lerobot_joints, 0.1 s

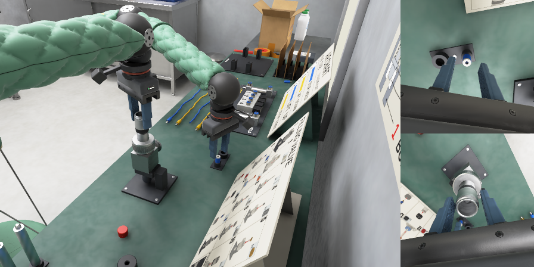R joints 120 33 -107 107 -66 84 24, 710 -57 1001, 0 0 -100, -70 71 0, 43. L joints 103 21 -107 77 104 -81 8, 917 34 844, 0 0 -100, -71 -71 0, 39. Torso joints 477. Camera 871 -671 1378, -1 83 -56, 100 4 3
{"right_j1.pos": 120.5, "right_j2.pos": 32.9, "right_j3.pos": -106.9, "right_j4.pos": 106.8, "right_j5.pos": -66.3, "right_j6.pos": 83.5, "right_j7.pos": 24.1, "right_grip.pos": 39, "left_j1.pos": 102.9, "left_j2.pos": 21.2, "left_j3.pos": -107.1, "left_j4.pos": 76.7, "left_j5.pos": 104.2, "left_j6.pos": -80.7, "left_j7.pos": 7.7, "left_grip.pos": 35, "t1.pos": 476.6}

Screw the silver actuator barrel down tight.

{"right_j1.pos": 117.7, "right_j2.pos": 33.7, "right_j3.pos": -103.5, "right_j4.pos": 106.8, "right_j5.pos": -68.0, "right_j6.pos": 85.7, "right_j7.pos": -2.8, "right_grip.pos": 39, "left_j1.pos": 102.9, "left_j2.pos": 21.2, "left_j3.pos": -107.1, "left_j4.pos": 76.7, "left_j5.pos": 104.2, "left_j6.pos": -80.7, "left_j7.pos": 7.7, "left_grip.pos": 35, "t1.pos": 476.2}
